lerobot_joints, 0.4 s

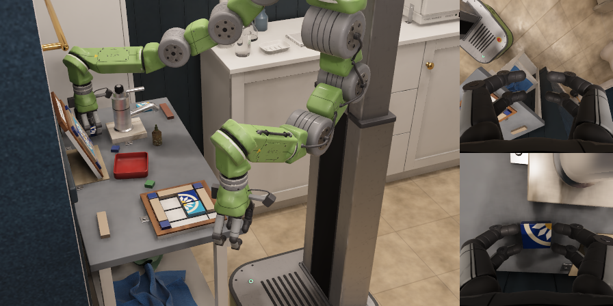R joints 24 41 9 36 147 106 26, 598 -432 8, 0 0 -100, -10 100 0, 49, tips 18 -33 132, 18 33 132, -18 32 132, -18 -33 132. L joints 30 -25 74 70 106 164 -54, 397 379 139, 0 -1 -100, 63 78 -1, 30, tips 18 23 130, 18 -23 130, -18 -23 131, -18 23 130. Torso joints 731. Base. Camera 771 1377 1049, -29 -79 -54, -94 35 -1
{"right_j1.pos": 24.4, "right_j2.pos": 41.3, "right_j3.pos": 9.5, "right_j4.pos": 36.4, "right_j5.pos": 146.7, "right_j6.pos": 105.6, "right_j7.pos": 26.5, "right_grip.pos": 39, "right_thumb_x.pos": 18.4, "right_thumb_y.pos": -32.8, "right_thumb_z.pos": 131.9, "right_index_x.pos": 18.4, "right_index_y.pos": 32.6, "right_index_z.pos": 131.9, "right_middle_x.pos": -18.4, "right_middle_y.pos": 32.5, "right_middle_z.pos": 131.9, "right_ring_x.pos": -18.4, "right_ring_y.pos": -32.9, "right_ring_z.pos": 131.9, "left_j1.pos": 30.2, "left_j2.pos": -25.3, "left_j3.pos": 73.6, "left_j4.pos": 69.6, "left_j5.pos": 105.8, "left_j6.pos": 164.3, "left_j7.pos": -53.8, "left_grip.pos": 24, "left_thumb_x.pos": 18.4, "left_thumb_y.pos": 22.7, "left_thumb_z.pos": 130.5, "left_index_x.pos": 18.4, "left_index_y.pos": -23.0, "left_index_z.pos": 130.4, "left_middle_x.pos": -18.4, "left_middle_y.pos": -23.1, "left_middle_z.pos": 130.6, "left_ring_x.pos": -18.4, "left_ring_y.pos": 22.7, "left_ring_z.pos": 130.4, "t1.pos": 730.9, "forward.pos": 0.0, "left.pos": 0.0, "turn_left.pos": 0.0}

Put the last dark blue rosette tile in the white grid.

{"right_j1.pos": 24.5, "right_j2.pos": 41.1, "right_j3.pos": 9.6, "right_j4.pos": 36.6, "right_j5.pos": 146.7, "right_j6.pos": 105.7, "right_j7.pos": 26.5, "right_grip.pos": 35, "right_thumb_x.pos": 18.4, "right_thumb_y.pos": -27.8, "right_thumb_z.pos": 130.9, "right_index_x.pos": 18.4, "right_index_y.pos": 27.6, "right_index_z.pos": 130.9, "right_middle_x.pos": -18.4, "right_middle_y.pos": 28.4, "right_middle_z.pos": 130.9, "right_ring_x.pos": -18.4, "right_ring_y.pos": -27.9, "right_ring_z.pos": 130.9, "left_j1.pos": 30.3, "left_j2.pos": -25.3, "left_j3.pos": 73.6, "left_j4.pos": 69.6, "left_j5.pos": 105.8, "left_j6.pos": 164.3, "left_j7.pos": -53.8, "left_grip.pos": 23, "left_thumb_x.pos": 18.4, "left_thumb_y.pos": 22.6, "left_thumb_z.pos": 130.5, "left_index_x.pos": 18.4, "left_index_y.pos": -23.2, "left_index_z.pos": 130.8, "left_middle_x.pos": -18.4, "left_middle_y.pos": -22.6, "left_middle_z.pos": 130.6, "left_ring_x.pos": -18.4, "left_ring_y.pos": 22.2, "left_ring_z.pos": 130.6, "t1.pos": 730.9, "forward.pos": 0.1, "left.pos": 0.1, "turn_left.pos": 0.0}
